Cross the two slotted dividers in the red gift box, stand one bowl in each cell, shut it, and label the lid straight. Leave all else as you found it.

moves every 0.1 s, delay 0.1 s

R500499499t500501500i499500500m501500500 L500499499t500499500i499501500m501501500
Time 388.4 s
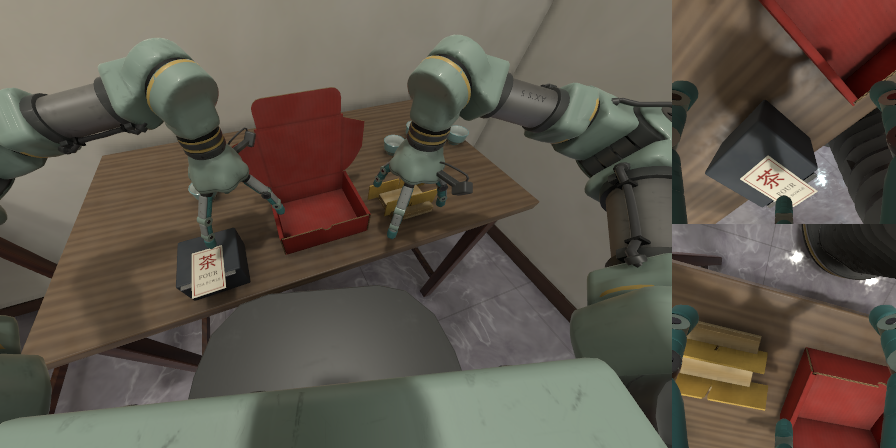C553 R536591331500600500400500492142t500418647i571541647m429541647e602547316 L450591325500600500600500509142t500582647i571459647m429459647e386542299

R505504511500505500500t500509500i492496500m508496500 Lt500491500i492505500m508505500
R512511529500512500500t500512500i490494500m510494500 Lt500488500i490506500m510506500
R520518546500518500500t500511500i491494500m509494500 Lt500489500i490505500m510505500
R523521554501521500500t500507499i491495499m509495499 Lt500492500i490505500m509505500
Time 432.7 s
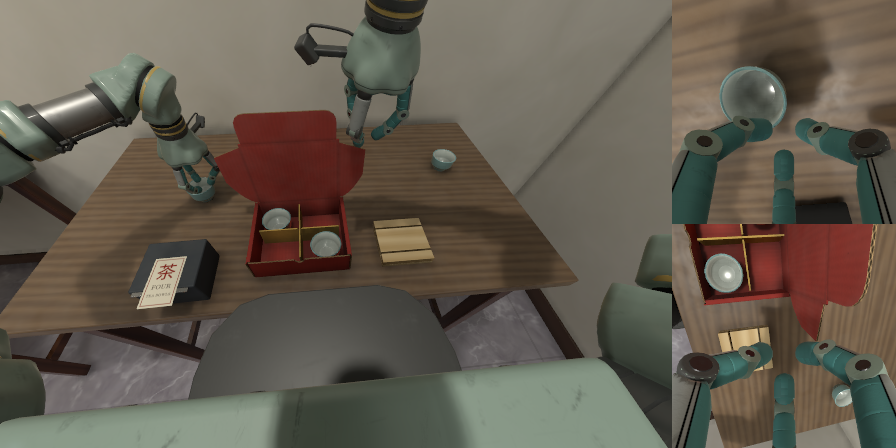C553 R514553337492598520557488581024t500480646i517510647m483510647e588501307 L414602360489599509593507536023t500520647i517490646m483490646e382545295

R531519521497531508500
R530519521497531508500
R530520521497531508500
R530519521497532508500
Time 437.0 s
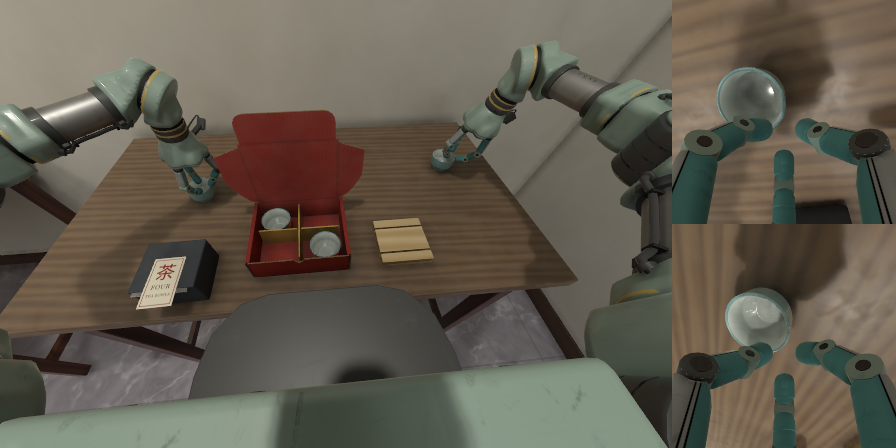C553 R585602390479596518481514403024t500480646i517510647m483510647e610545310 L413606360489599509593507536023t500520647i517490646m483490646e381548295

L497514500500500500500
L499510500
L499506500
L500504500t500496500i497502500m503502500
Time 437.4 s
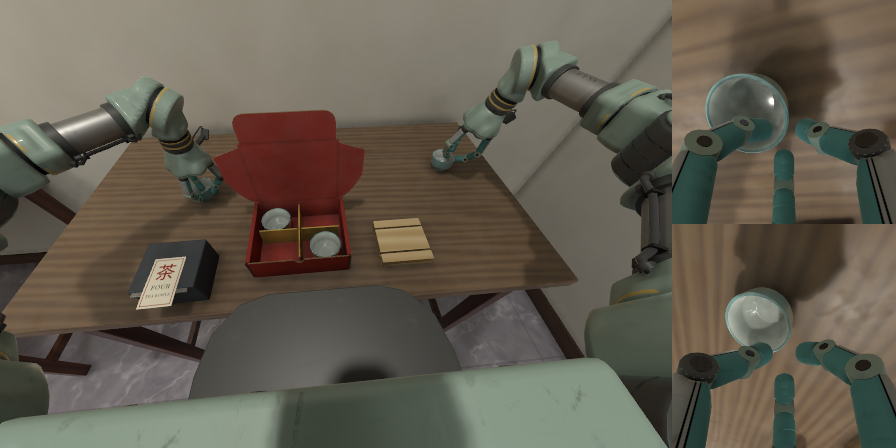C553 R585602390479596518481514403024t500480646i517510647m483510647e610545310 L412611360489599509593507536023t500520647i517490646m483490646e382550295

L499502499t500495500i496502500m504502500
L500501499t500495500i496502500m504502500
Lt500495500i496503500m504502500
L500500499t500495500i496503500m504502500
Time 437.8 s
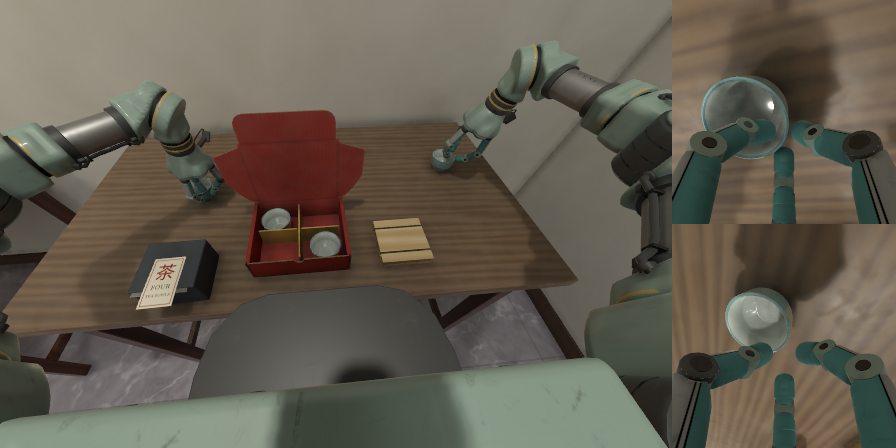C553 R585602390479596518481514403024t500480646i517510647m483510647e610545310 L412612361489599509593507536014t500514647i513492647m486492647e382551295

Lt500495500i496503500m504503500
Lt500495500i495502500m504503500
Lt500495500i499500500m504503500
L500498498t500501500m505502500
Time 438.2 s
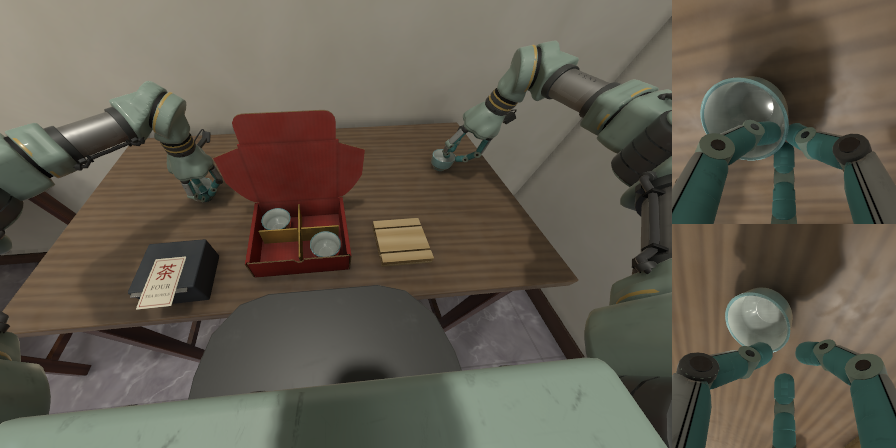C553 R585602390479596518481514403024t500480646i517510647m483510647e610545310 L412612361489599509593507536005t500509647i510494647m491495647e382551295

L499495498t500501499m505502500
L500490498t500494497i492505496m506503496
L501479495t500485493i482511489m515508489
L505469488500498500500t500478488i473515481m523513481
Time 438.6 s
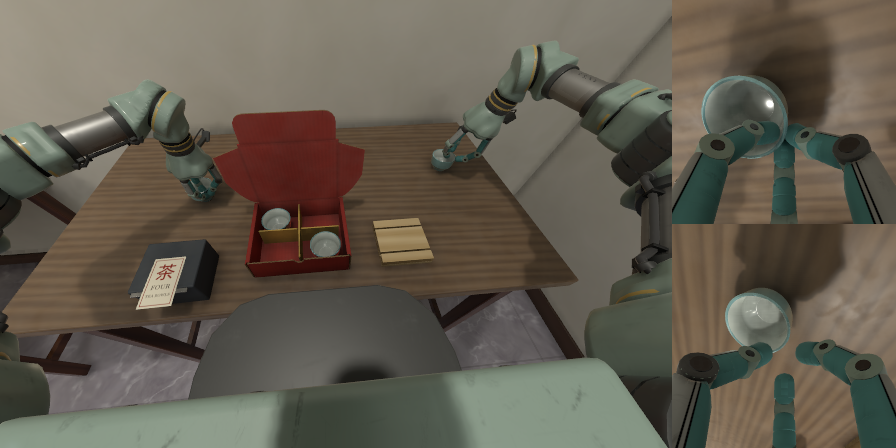C553 R585602390479596518481514403024t500480646i517510647m483510647e610545309 L412611360489599509593507536002t500508646i510494647m494497647e381549295

L508465473500494499500t500479487i472516479m524514480e491486490
L511467457500490498500i473516479e484490482
L512471445500488497500
L512472441499487497500
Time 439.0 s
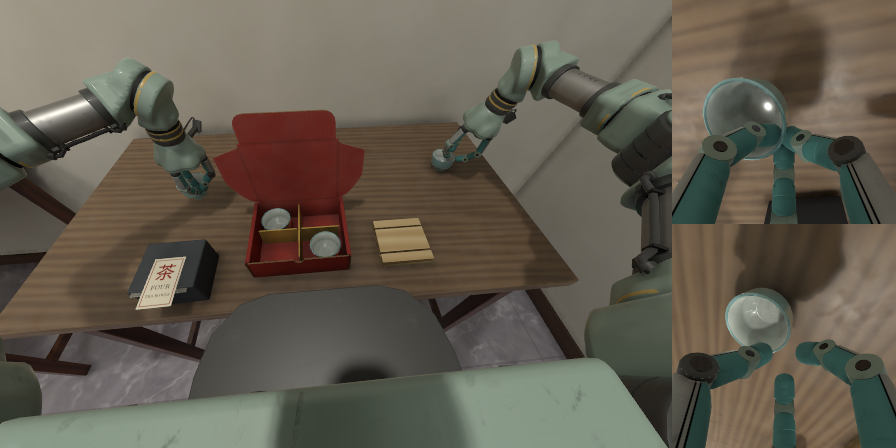C553 R585602390479596518481514403024t500480646i517510647m483510647e610545309 L415600351490599508590506543000t500506646i509494647m494497646e376544289

L513473441499486497500
L514474442499486497500
L517475444499486497500
L520477448499486497500
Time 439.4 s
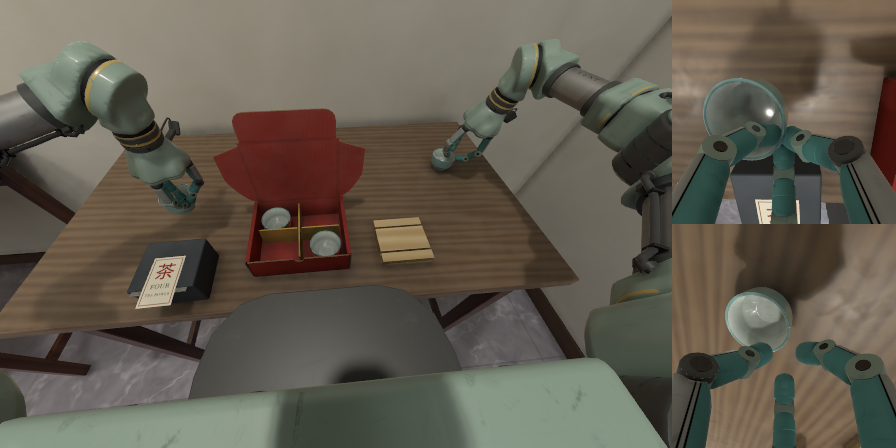C553 R585601390479596518481514403024t500480646i517510647m483510647e610544310 L420590331492599507582503557000t500506646i509494647m494497646e370541281

L526481456499486497500
L532487465499486497500
L542493476498486497500
L549498485498486497500
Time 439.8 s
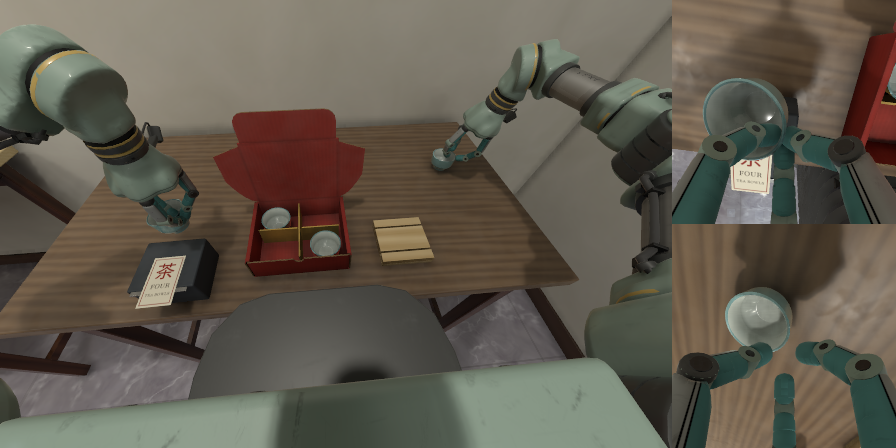C553 R585601390479596518481514403024t500480646i517510647m483510647e610544310 L429585316495600505572500570000t500506646i509494647m494497646e372540283

L557502495498486498500
L561505500498486498500
L564507504498485497500e553518550
L564508505499485497500
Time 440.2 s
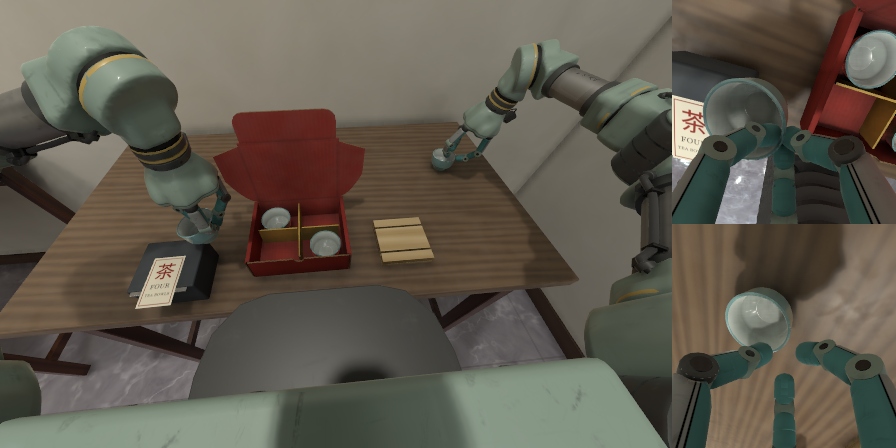C553 R585601390479596518481514403024t500480646i517510647m483510647e610544310 L448586314496600502559501581000t500506646i509494647m494497646e386543299

L563508505499485497500
L559507504499486498500
L542505502499490498500
hold
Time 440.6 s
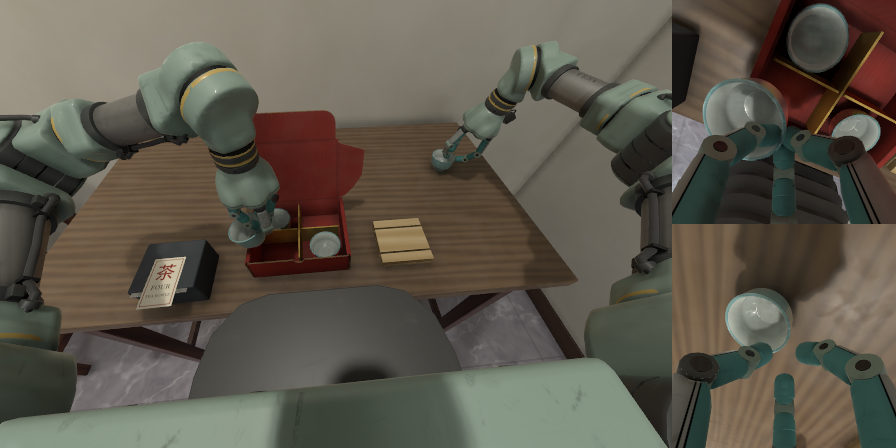C553 R585602390479596518481514403024t500480646i517510647m483510647e610545310 L470589316499600500544501590000t500506646i509494647m494497646e405549311

hold
L498498499
hold
hold
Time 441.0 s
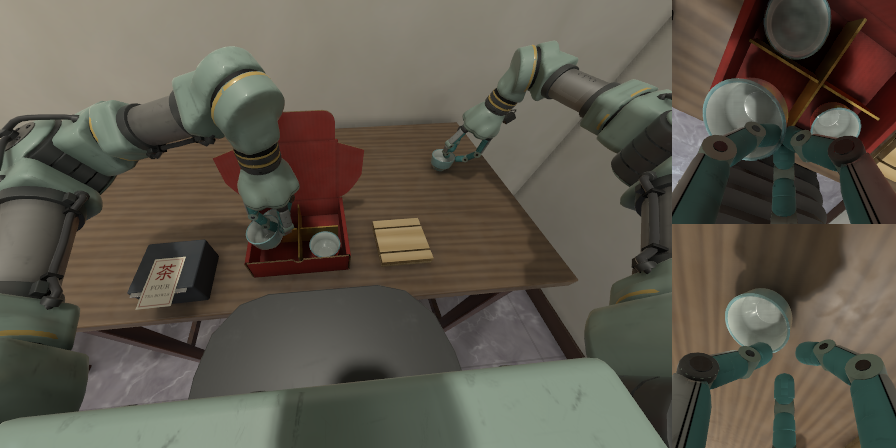C553 R585602390479596518481514403024t500480646i517510647m483510647e610545310 L473590316500600499542500591000t500506646i509494647m494497646e406550312

hold
L500506501
L499514502501500500500
L499525502
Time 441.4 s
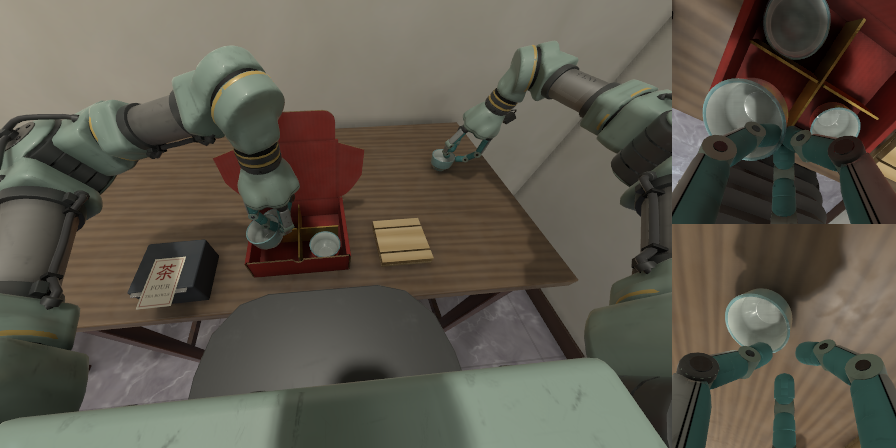C553 R585602390479596518481514403024t500480646i517510647m483510647e610545310 L473591317500600500542500591000t500506646i509494647m494497646e406551312

L499532501
L499537500
L499538499
L499530498
